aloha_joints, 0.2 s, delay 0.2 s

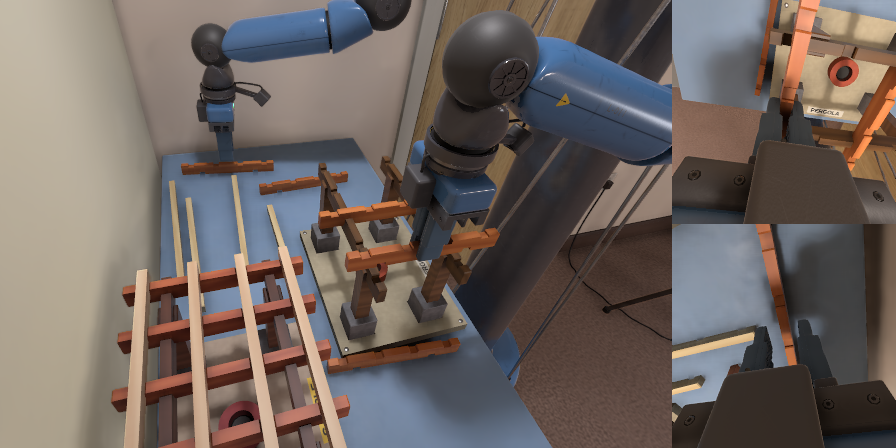R joints 13 13 67 0 -79 -6, 491 -311 817, 0 0 -100, -12 -99 0, 29. L joints -8 -23 130 0 -107 7, 284 187 966, 0 -1 -100, -2 -100 1, 10. Torso joints 816. Base. Camera 515 464 1299, -27 -69 -68, -95 30 8
[-0.136, -0.401, 2.270, 0.006, -1.870, 0.120, 0.10, 0.230, 0.222, 1.165, 0.004, -1.385, -0.112, 0.31, 0.816, 0.000, 0.000, 0.000]

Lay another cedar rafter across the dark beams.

[-0.118, -0.413, 2.235, -0.002, -1.824, 0.112, 0.00, 0.230, 0.222, 1.166, 0.003, -1.385, -0.111, 0.31, 0.816, 0.000, 0.000, 0.000]
